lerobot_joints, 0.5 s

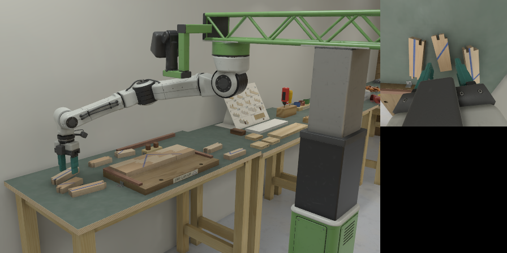R joints -15 80 -102 62 87 -75 -29, 838 419 82, -1 0 -100, 95 30 0, 56. Torso joints 503. Base. Camera -568 1139 677, 67 -69 -26, -72 -70 1
{"j1.pos": -14.9, "j2.pos": 80.3, "j3.pos": -101.9, "j4.pos": 61.7, "j5.pos": 87.3, "j6.pos": -74.8, "j7.pos": -29.5, "grip.pos": 59, "t1.pos": 503.5, "forward.pos": 0.0, "left.pos": 0.0, "turn_left.pos": 0.0}

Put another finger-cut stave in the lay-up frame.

{"j1.pos": -17.4, "j2.pos": 75.2, "j3.pos": -102.2, "j4.pos": 55.2, "j5.pos": 84.7, "j6.pos": -71.5, "j7.pos": -32.4, "grip.pos": 59, "t1.pos": 503.5, "forward.pos": -0.1, "left.pos": 0.0, "turn_left.pos": 0.0}
